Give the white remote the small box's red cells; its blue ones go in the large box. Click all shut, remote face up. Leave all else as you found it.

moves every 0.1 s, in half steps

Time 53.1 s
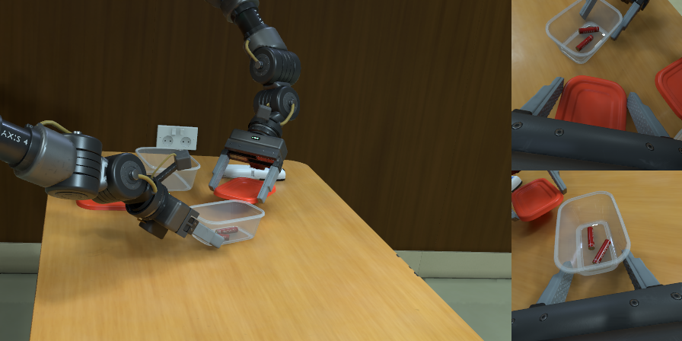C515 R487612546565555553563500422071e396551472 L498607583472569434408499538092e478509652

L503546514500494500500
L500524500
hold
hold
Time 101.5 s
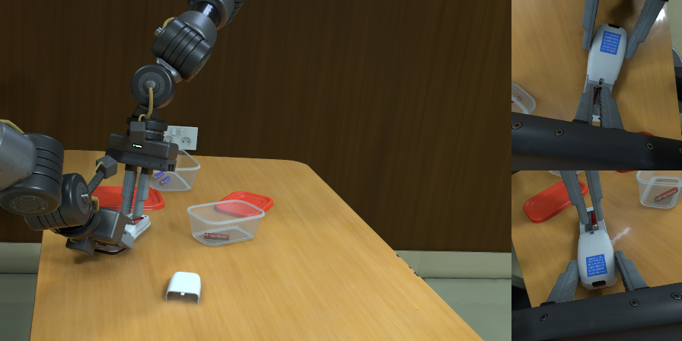C515 R450612529521555581597500475053e393537443 L455606542492596472403499526010e479513612

L495492483438498516497
L495492483439498516500
L498496484445500513497
L498502490456500509500
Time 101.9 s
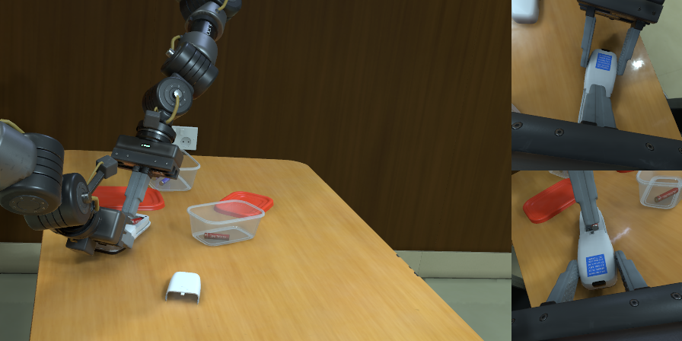C515 R450612529521555581597500475053e393537443 L454605539483577438403500526000e474521636

L501508497472500505500
L502512506
L502512510496500501500
L503512512
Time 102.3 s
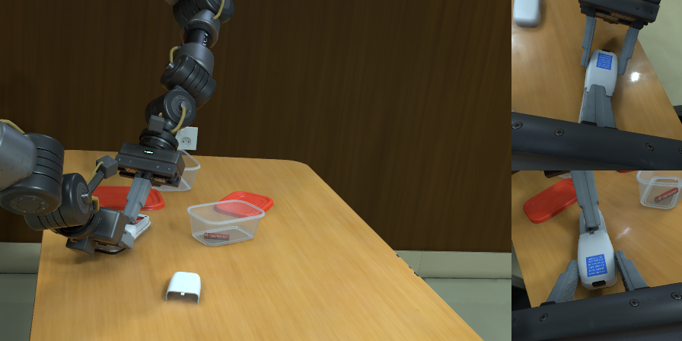C515 R450612529521554581597500475053e393537443 L454607540482571432403500526000e470524641

L502512510
L501514508
L500516506
hold
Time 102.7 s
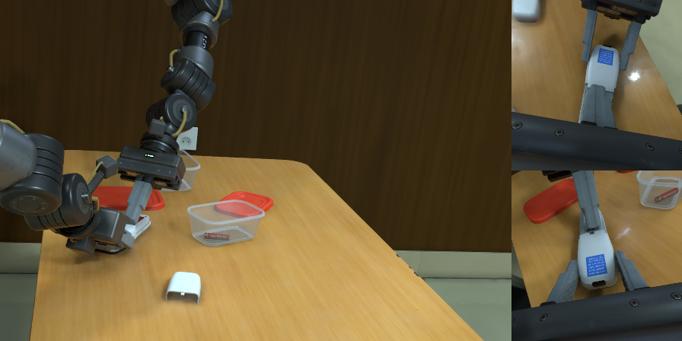C515 R450612529521554581597500475053e393537443 L454608541482570431403500526000e470525642

hold
hold
hold
hold
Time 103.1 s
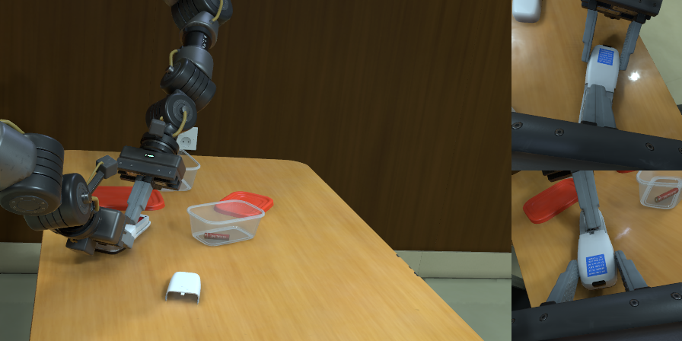C515 R450612529521554581597500475053e393537443 L454608541482571431403500526000e470525641

hold
hold
hold
hold
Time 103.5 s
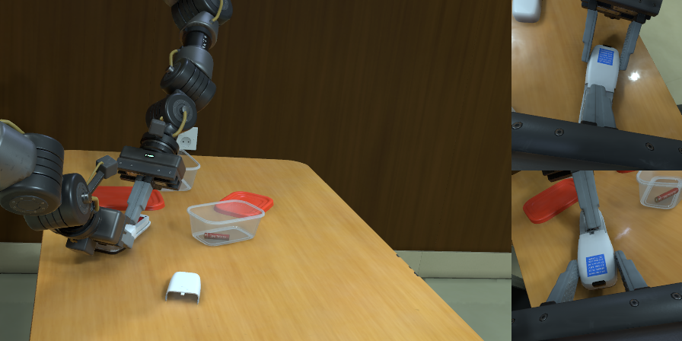C515 R450612529521554581597500475053e393537443 L454608541482570431403500526000e470525641

hold
hold
hold
hold
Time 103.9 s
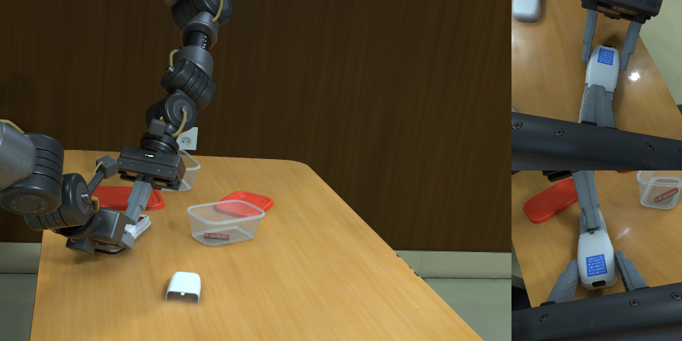C515 R450612529521554581597500475053e393537443 L454608541482571431403500526000e470525641

hold
hold
L500502500
L503488501503496501500
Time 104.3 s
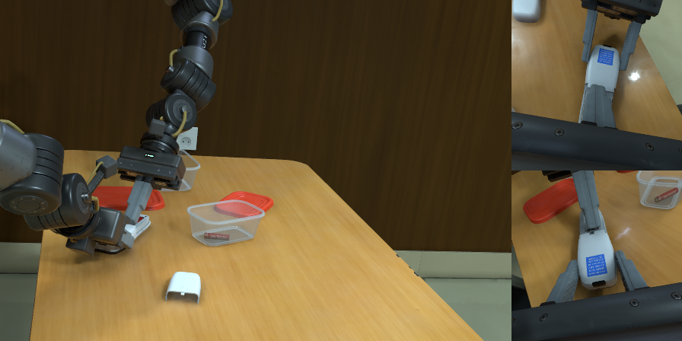C515 R450612529521554581597500475053e393537443 L454608541482571432403500526000e470525641

L507472501507490506507
L520462501518476512500
L529462502526464517509
L536468503530454520500
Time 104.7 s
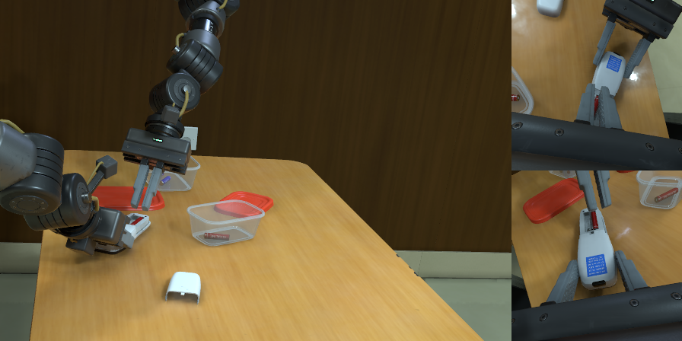C515 R450612529521554581597500475053e393537443 L458602542486577437401490510008e473521642

L538474504532448520505
L538480504532444520500
L541486505531440518503
L539494506529440514500
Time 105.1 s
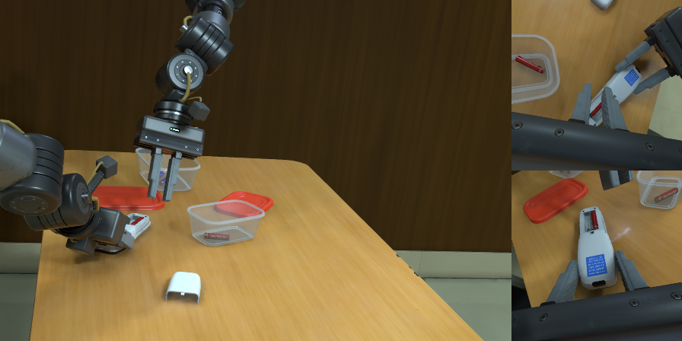C515 R450612529521554581597500475053e393537443 L467597543498589454410479463016e477517636

L541498505528440510503
L541500505525438509500e513490445
L541500505522436506500
L541502505520436503500
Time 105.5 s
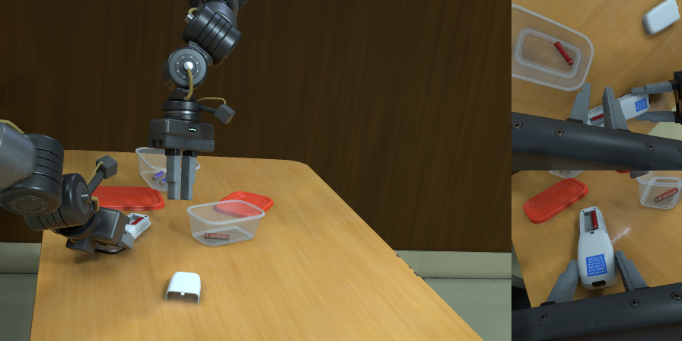C515 R450612529521554581597500475053e393537443 L475597544508595469432482429019e479516625

L537504507519436499503
L540502508518434497500
L540502508517434493500
L536502505514438492500e497490434
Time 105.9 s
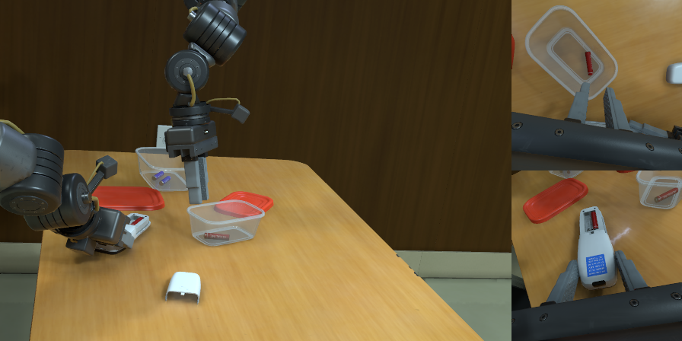C515 R450612529521554581597500475053e393537443 L484598545521597489477494403022e478516614

L532502505512444491500e506472433
L526500505508456493500e508466443
L517500504506470493500e505474459
L508500503503484497500e502486478
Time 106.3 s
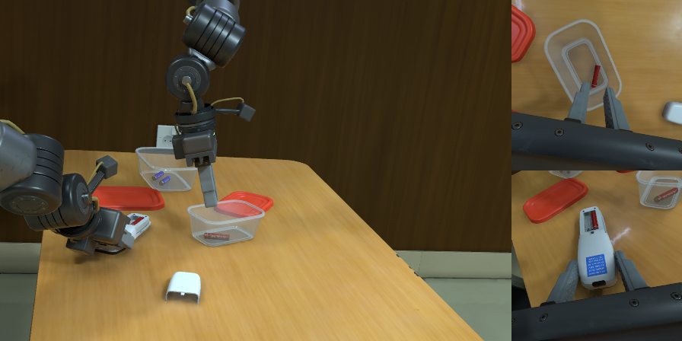C515 R450612529521554581597500475053e393537443 L488598546528596501505500400022e479511603

hold
L501500502
hold
L500502500500500500495
L504518500
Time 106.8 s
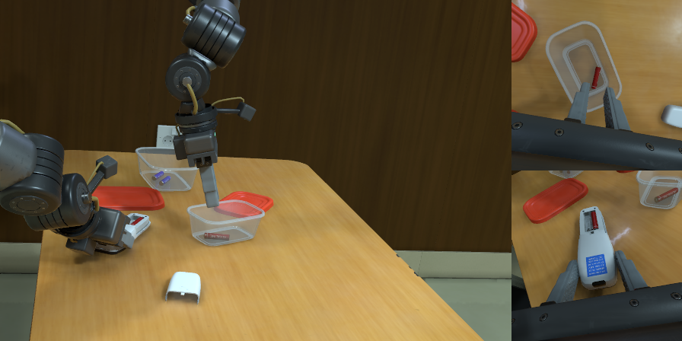C515 R450612529521554581597500475053e393537443 L489598546528596501506500400021e479510602

L507538501500502500494
L505556502
L503562501500500500500
L501554502
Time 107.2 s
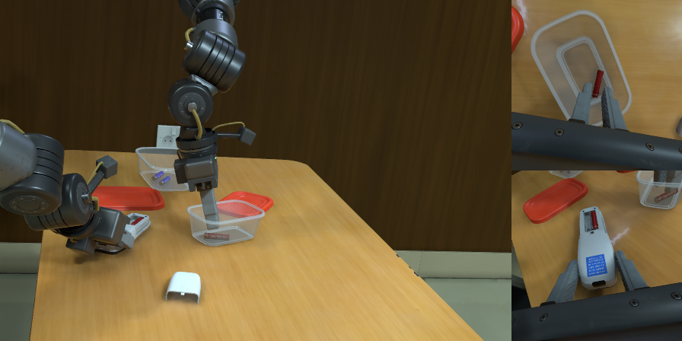C515 R450612529521554581597500475053e393537443 L490610546527596502505500400016e476515601

L500538500
L500520500
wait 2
L500498500500500500495
hold
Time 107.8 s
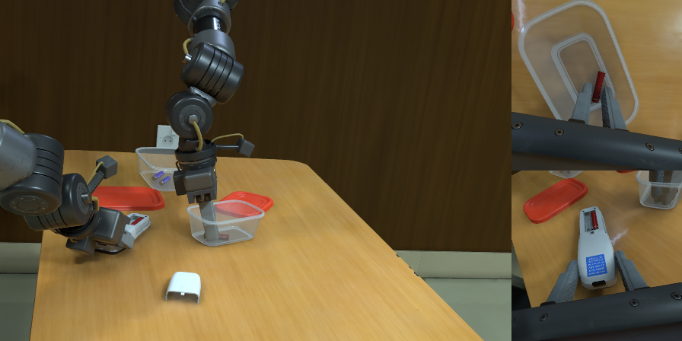C515 R450612529521554581597500475053e393537443 L490613546527596502505500400016e474517600

L500500500
hold
L500500500500500500497
hold
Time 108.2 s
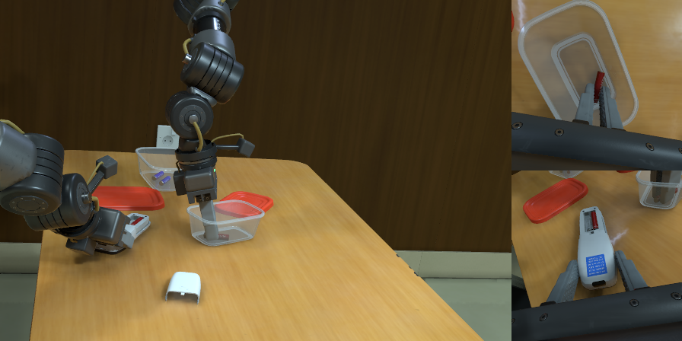C515 R450612529521554581597500475053e393537443 L490613546527596502505500400010e474517600

hold
hold
L500482500500500500497
L498464501
L498438501500504500500
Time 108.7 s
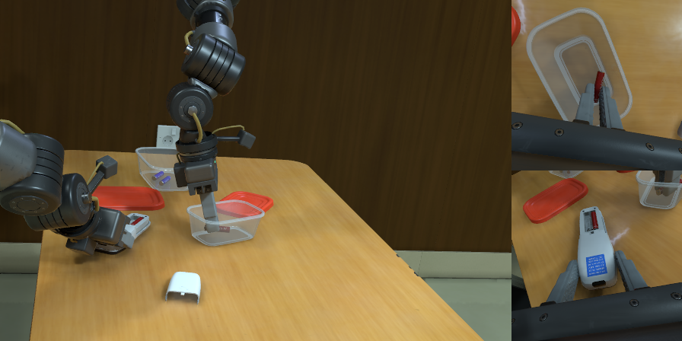C515 R450612529521554581597500475053e393537443 L490608546527596502505500400009e476515601

L493426503503512501500
L480440504509530505500
L465470505513548510500e520462490
L460490507515560511500e519462488
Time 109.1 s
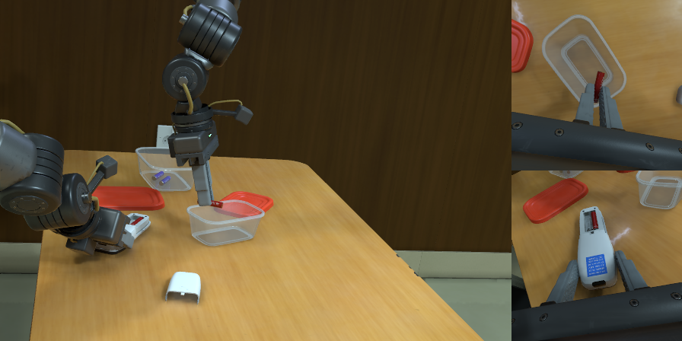C515 R450612529521554581597500475053e393537443 L485598547524597501480506402009e480508602

L460498507513562510500e513470490
L458500508513562510500e507484495
L457500506511562511500
L458500508511560511500
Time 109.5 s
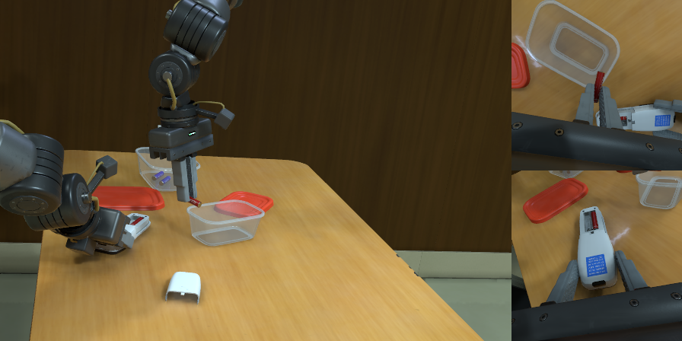C515 R450612529521554581597500475053e393537443 L476598549517599500439511422009e482504601

L460500507510560509500
L459502506508560510500
L457504506506562510500
L457506506504562509500
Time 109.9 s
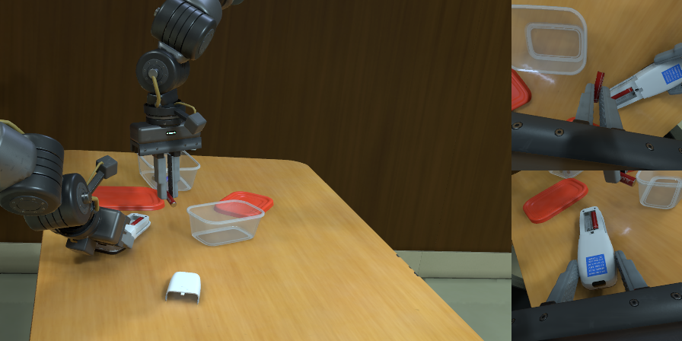C515 R450612529521554581597500475053e393537443 L468599550511599499411509456009e483503600

L460510507504562509500
L460514507504562509500
L460516507504562509500e496510500
L459518506502560510500
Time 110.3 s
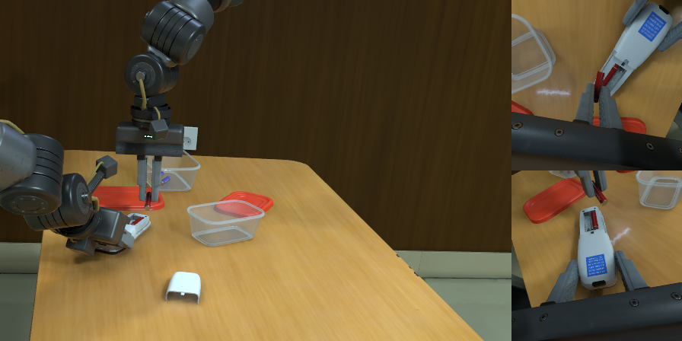C515 R450612529521554581597500475053e393537443 L459602551504600499400504499009e482503600

L464518506501554508500
L474514506500540506500
L483510505500526504500
L490506502499514503500
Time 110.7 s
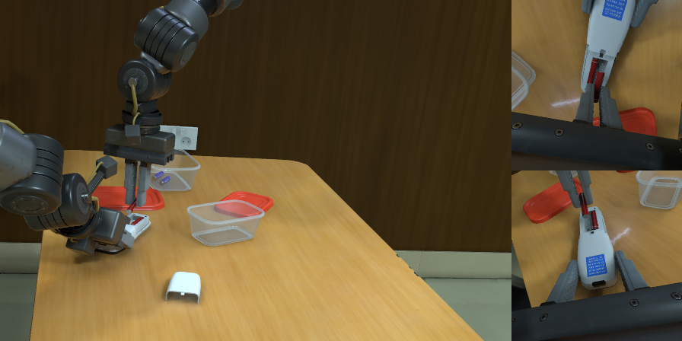C515 R450612529521554581597500475053e393537443 L454604552499600498403500525009e482505599

hold
hold
hold
L500508500500498500500
L502518499
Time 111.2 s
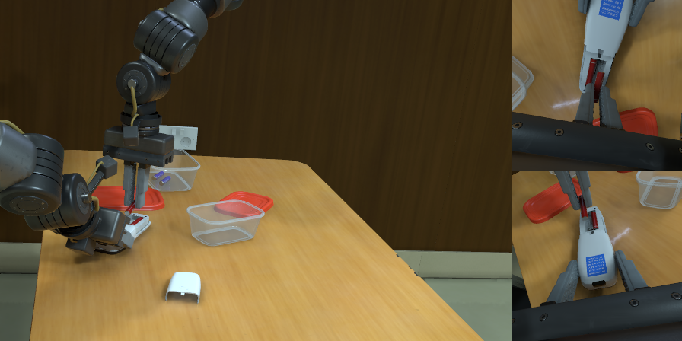C515 R450612529521554581597500475053e393537443 L454606552499600498403500525009e481505600

L500522500
L499520498
L499514496
L498508494
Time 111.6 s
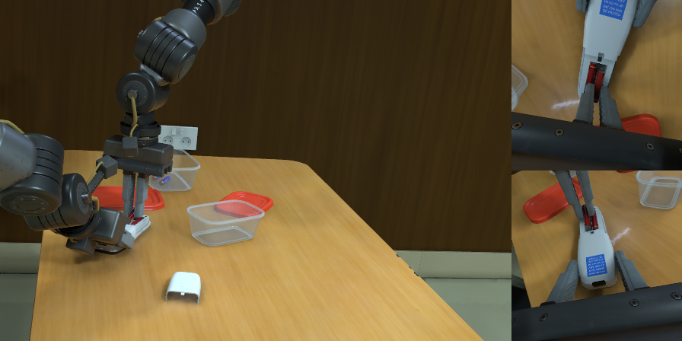C515 R450612529521554581597500475053e393537443 L454609552499600498403500525009e480508599

hold
L499502498
hold
L500500500
hold
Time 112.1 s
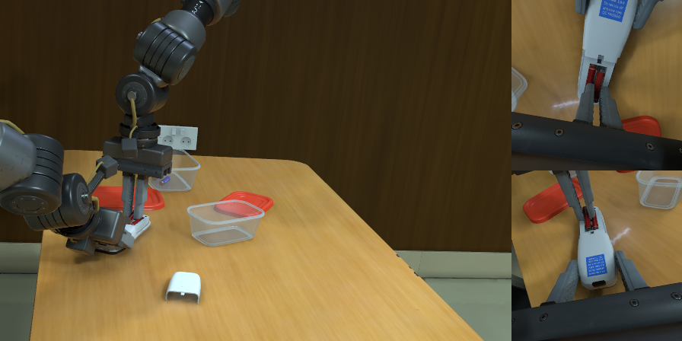C515 R450612529521554581597500475053e393537443 L454610551499600498403500525009e480508599

L500498500500500500506
hold
L500500500
hold
L500498500
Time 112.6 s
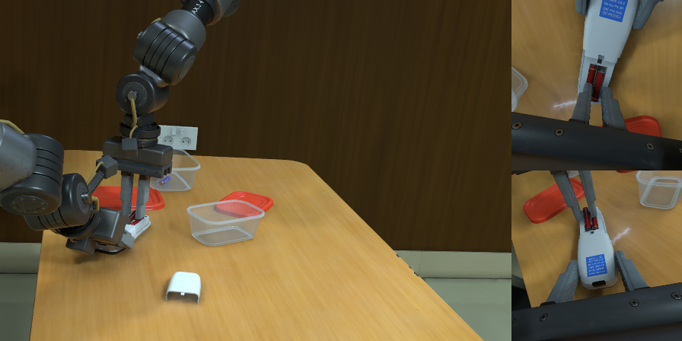C515 R450612529521554581597500475053e393537443 L454610551499600498403500525015e480508599

L501488502494500500500
L501480502486500503495
L500480506469500508500
L501484508453500512500
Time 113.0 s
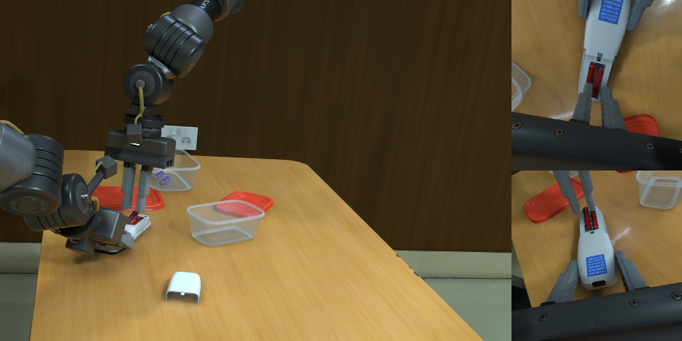C515 R450612529521554581597500475053e393537443 L454606552496599484403500526010e482507608

L503490512444498516500
L502492510440498517497
L502492510439500516500
L506490509442500512497
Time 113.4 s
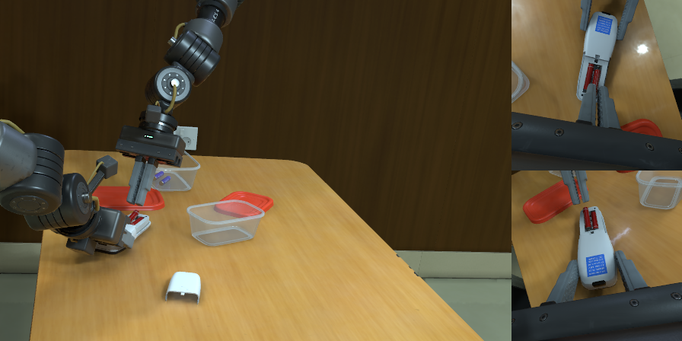C515 R450612529521554581597500475053e393537443 L454604554485583447403499525000e480512639

L506498509454500510500
L504508505468500506500
L500514496482500503500
L498512490
